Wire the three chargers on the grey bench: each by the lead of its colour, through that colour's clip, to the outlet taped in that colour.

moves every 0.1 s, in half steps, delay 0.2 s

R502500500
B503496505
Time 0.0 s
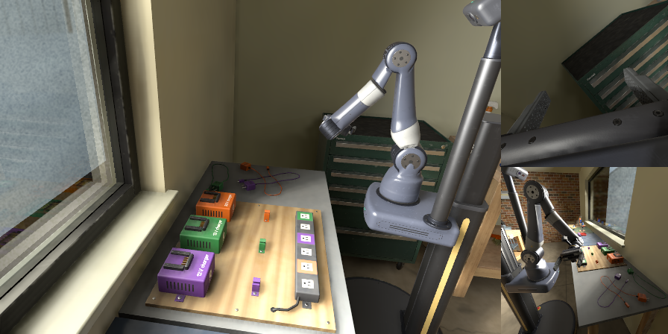C524 R608599600546514588583528452110e626521536

B512488516
R499500504 B523477530
B532468541
B538463548
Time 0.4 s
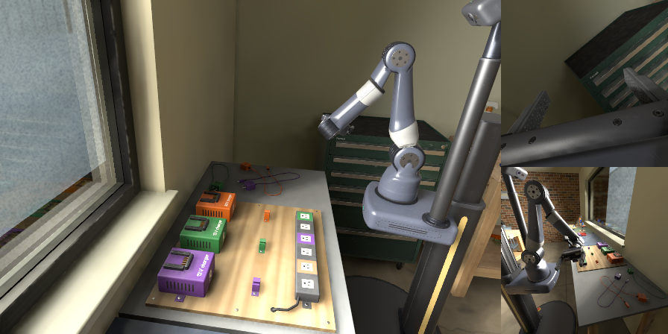C524 R602599603542513590586528456110e623521540

B538462549
B533467544
B525475534
B514487518
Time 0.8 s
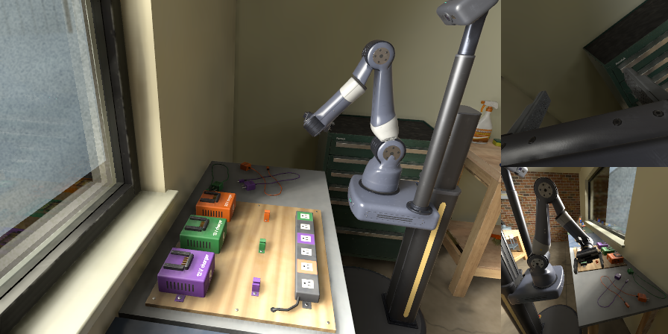C524 R581599614528514595591527469110e611521554

hold
hold
hold
hold
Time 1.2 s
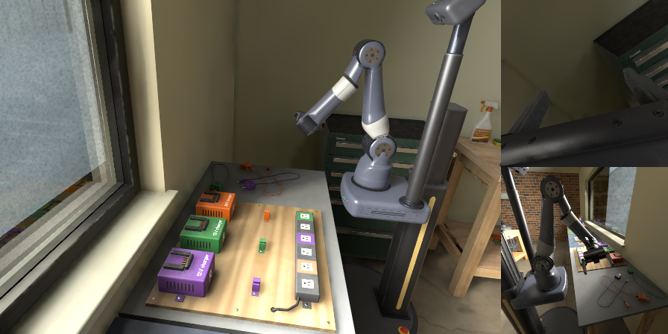C524 R576599615526513596592528472110e608521556

hold
R498502502499500504460
R494504501498500508500
R488510499497500514500
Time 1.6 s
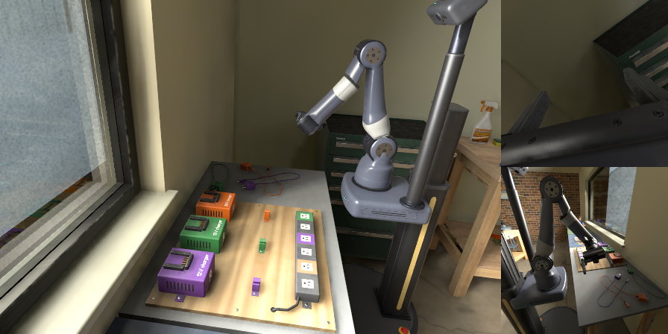C524 R576599615525514596592528472107e608521557

R480514500496498520500
R471520500494498527500
R467524501493500533500
R463526500490500535500
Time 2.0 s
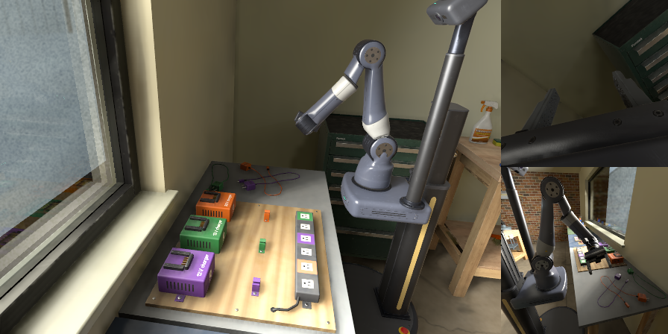C524 R571603615522522595585543471070e607522557

R461526500490500537500
R461526500489500539500
R461528500489500539500
R461528500490502537500
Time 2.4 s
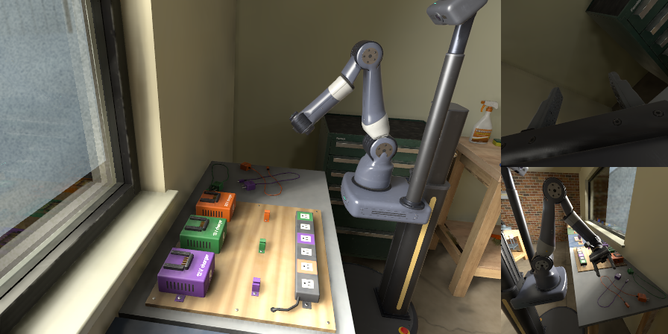C524 R563608615515532593572561467070e605522557

R461528500490504537500
R461526500488504536500
R461526500488502536500
R461528500486504536500
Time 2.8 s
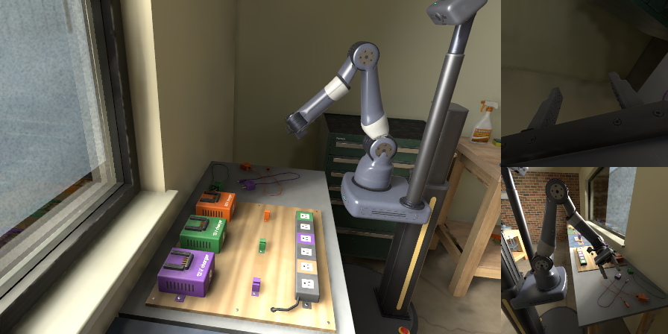C524 R554615614507543590553575460070e602523558

R462526498486506536500
R462526498486506536500
R461526500486506536500
R463526500486506536500
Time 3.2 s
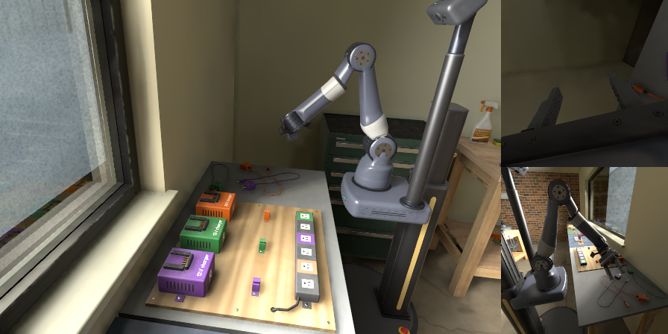C524 R546621614498552585529582450070e600525559

R464526498484506535500
R462526498482506535500
R461526500482508533500
R461526500482508533500
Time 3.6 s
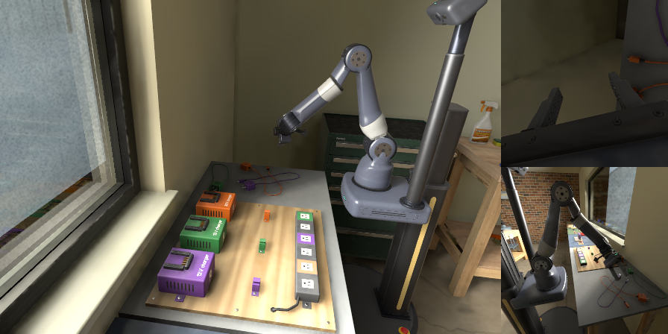C524 R537627613488560579504580440070e597526560

R464526498482508533500
R464526498482510533500
R463526500481510533500
R461526500481510533500
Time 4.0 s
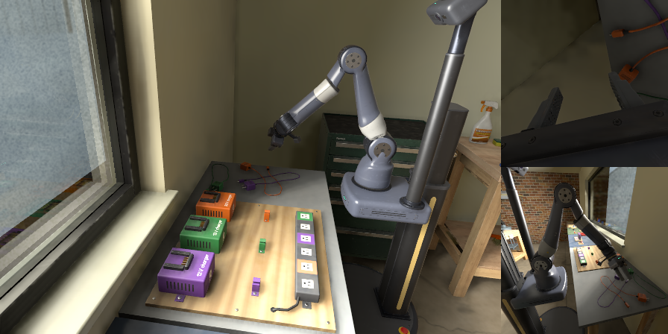C524 R529633613478566572481570431070e593528562

R464526498479510532500
R464528498479510530500
R463526500479510530500
R463526500477510530500
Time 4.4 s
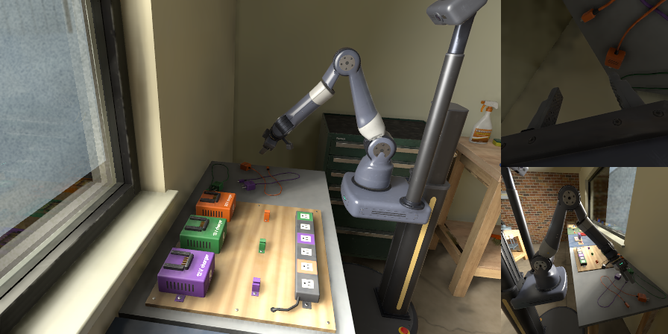C524 R520639613467570564460551424070e589530565

R467526501477510530500
R467528501477510528500
R469528501478510526500
R471526502478510526500
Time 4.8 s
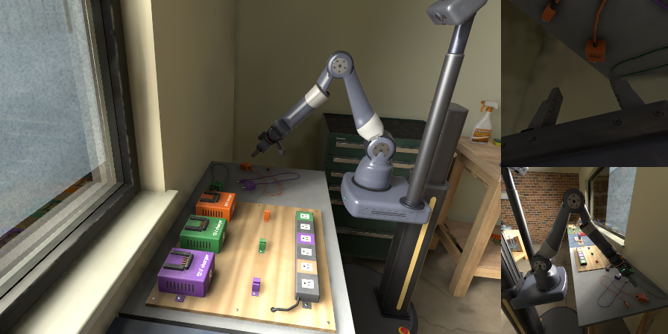C524 R512645613457571555445528421070e584534568

R475524501478508524500
R483518502484508519500
R489512502489506514500
R492508500492504508500
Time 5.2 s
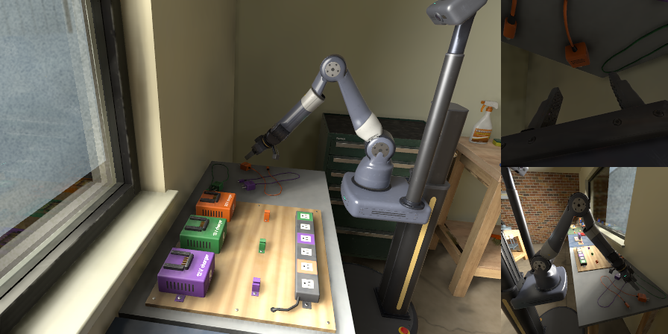C524 R507650613448571548437506423070e580537572

R498504502495502505500
R500502502
hold
hold
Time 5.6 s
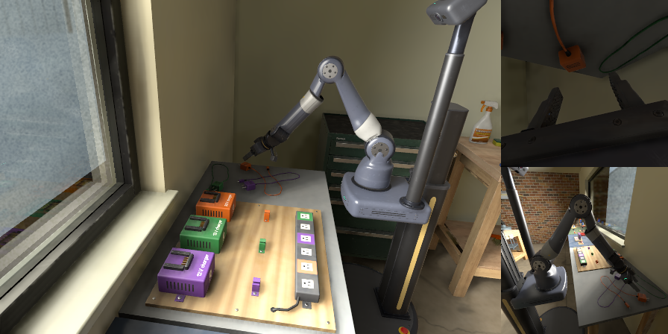C524 R505652613446571546435500424070e579539573

hold
hold
hold
R504496499
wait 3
R501506504500500500494
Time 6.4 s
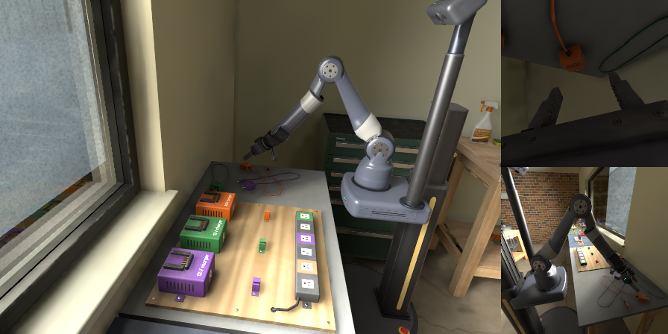C524 R506651613446571546435500424070e580538573

R500514508500498500500
R500528516498496500500
R499540524498496498500
R494546525500496498500
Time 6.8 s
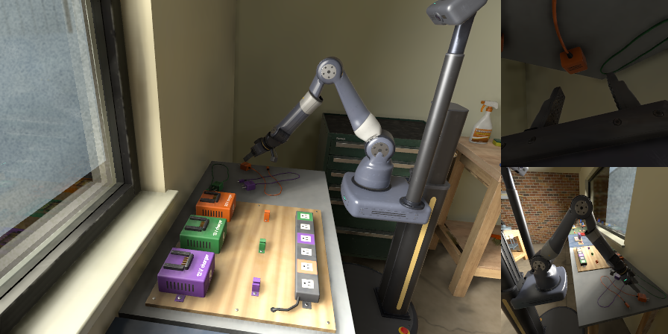C524 R505655615445571545437500423064e578540575

R490544525500496500500
R487536522
R485528519
R484524515
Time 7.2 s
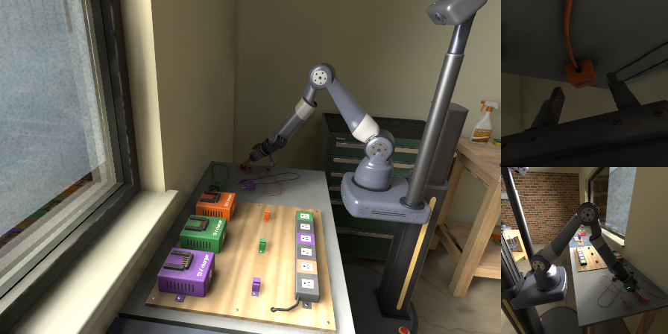C524 R502665621445571543438500421064e572548580

R485520513
R490512508
R495506505
hold
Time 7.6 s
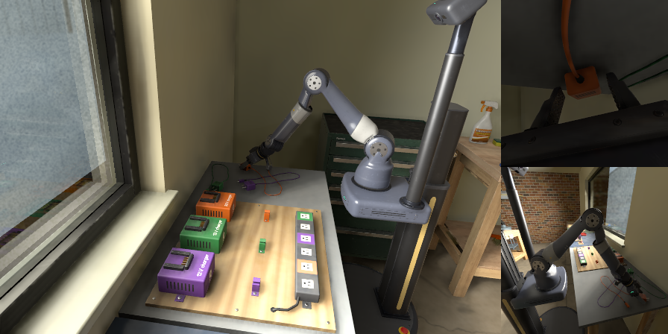C524 R500669623445571543438500421064e569552583

hold
R502498500500500500460
R502498500500500500460
R502498500500500500460
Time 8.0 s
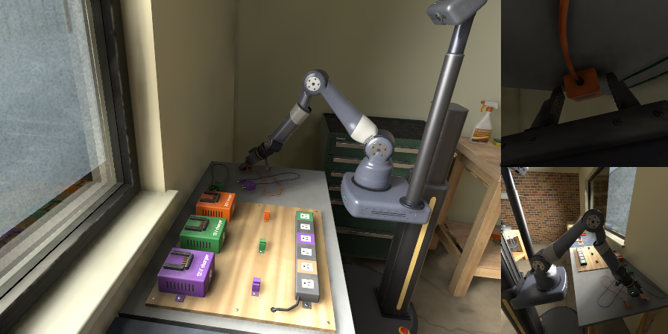C524 R499669623445572543438500421061e568553583

R502498500500500500460
R502498498500500500460
R502498500500500500490
R500498500500500500490
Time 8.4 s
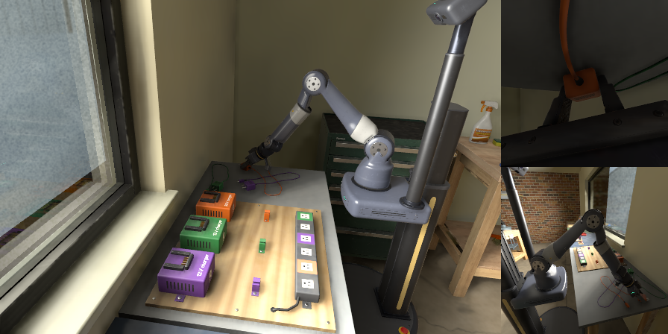C524 R499669623445572543438500421039e568553583

R500498500500500500490
hold
hold
hold
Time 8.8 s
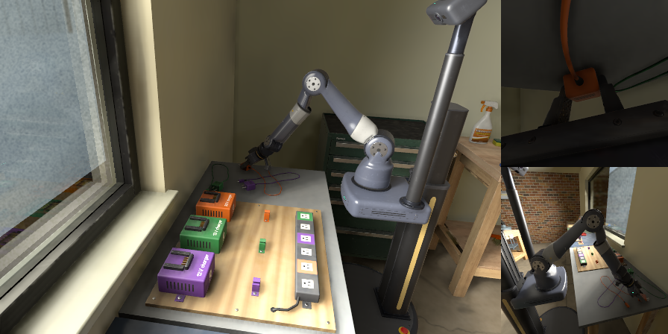C524 R499669623445572543438500421039e568553583

hold
R502490500
R504480499
R514466491
R523454480498500502500
R535446461496502501500
R545446442492502498500
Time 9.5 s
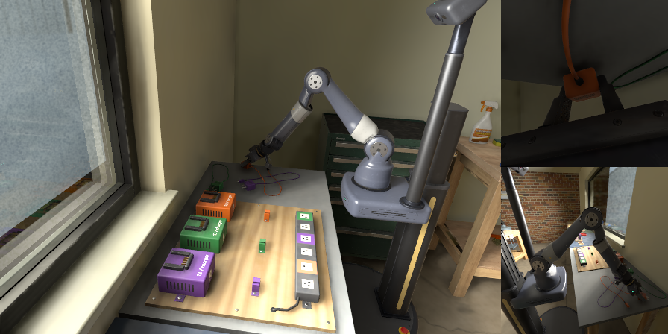C524 R501664622445572543438500421039e572547581

R552452423490504498500
R551460409488504499500
R548468402486504499500
R545476399484506497500
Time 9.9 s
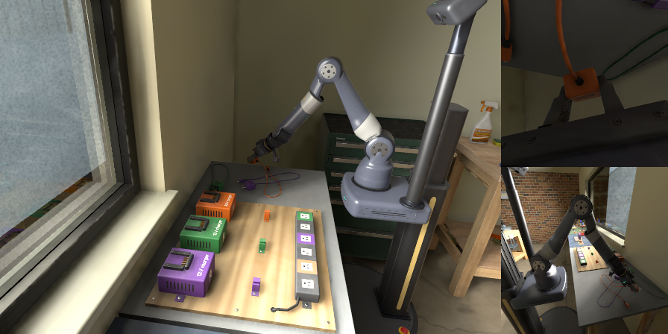C524 R511653608446574540437496423039e583535571

R541480396482506496500
R539482396480508498500
R537484396480508498500
R536486393479508495500
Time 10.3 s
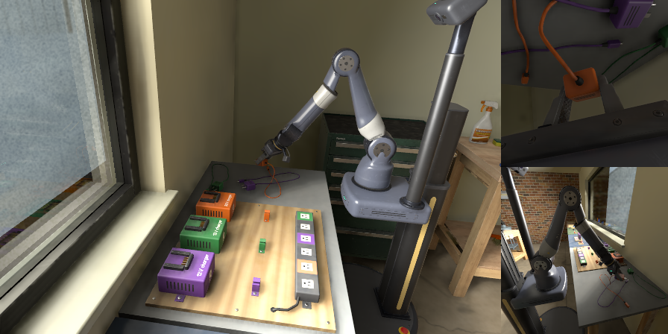C524 R520648587449579533433488427039e593528560

R536488393479508495500
R537488389477508495500
R535490389477508495500
R531490388475510494500
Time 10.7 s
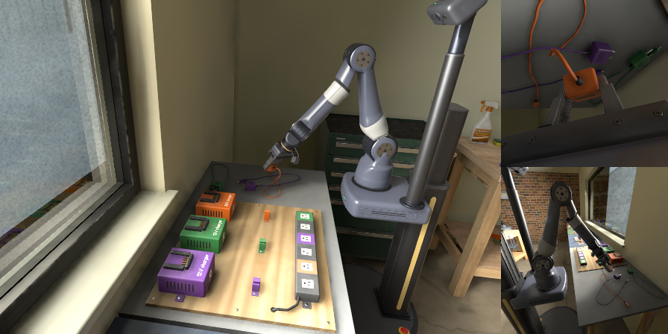C524 R528645564453585524428479434039e602524552

R531492386473512494500
R532492384471512492500
R530494384471512492500
R530494384471512492500
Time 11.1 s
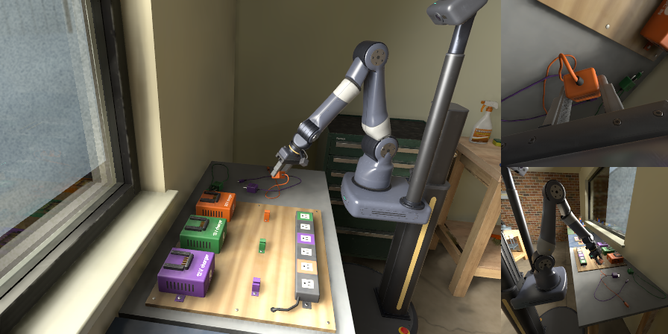C524 R535643540458590512422471444039e608522546

R528494383471512492500
R526494381470512489500
R526496383468514489500
R526498383468514487500
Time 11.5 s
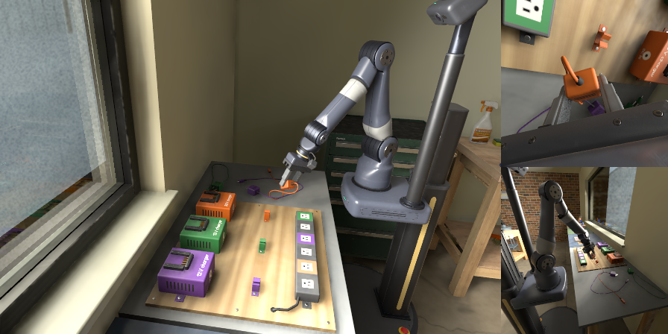C524 R541641515465593497416466458039e610522541

R524498380468514487500
R520498382468514487500
R518498379467514484500
R518500381467514484500
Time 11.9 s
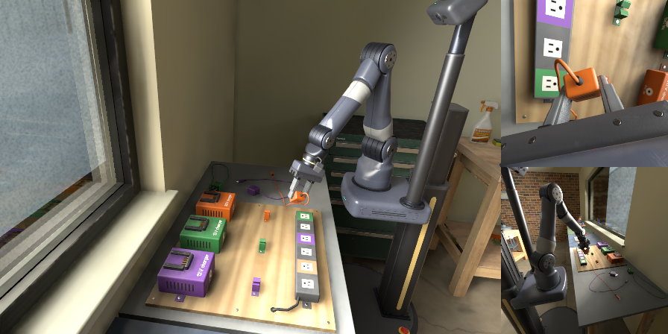C524 R547641490472594479409467475039e608524535

R516502383465514484500
R513504386467514482500
R506506389467514482500
R503508392467512482500
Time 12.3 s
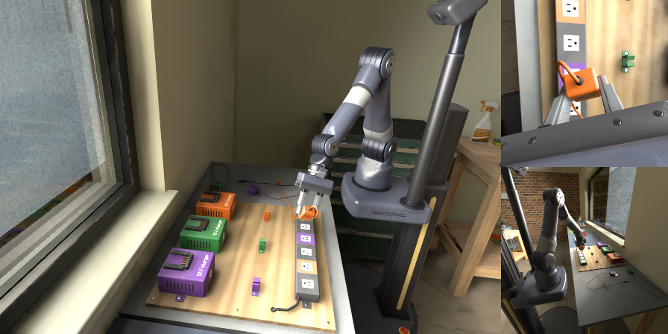C524 R551642464480589460404475492039e604528526

R496512399467512481500
R488516407469512481500
R480520422473510484500
R476520440476508487500
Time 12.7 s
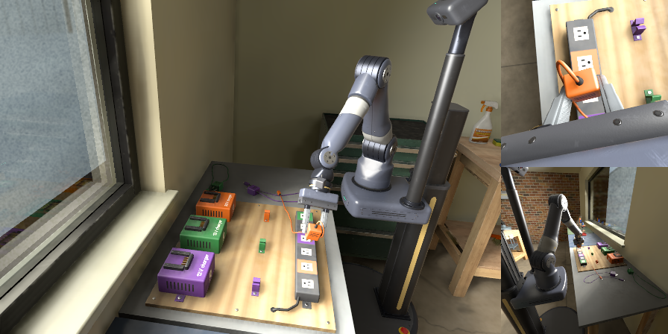C524 R551644442487580442401488506039e597536516

R478516462482506490500
R483510482489504494500
R491504494
hold
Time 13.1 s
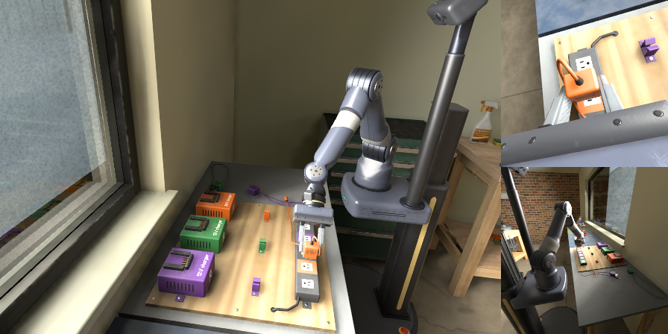C524 R546648430491572431401499512039e591543510

hold
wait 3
R502500502
hold
hold
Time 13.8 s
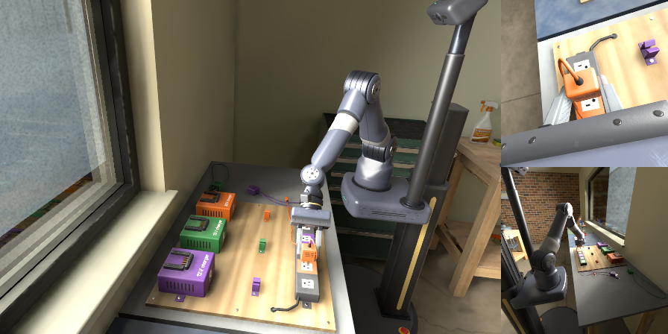C524 R546649430491571431401500513039e590543510

hold
R505502507
R506508511
R505516513500502498500
R505522513
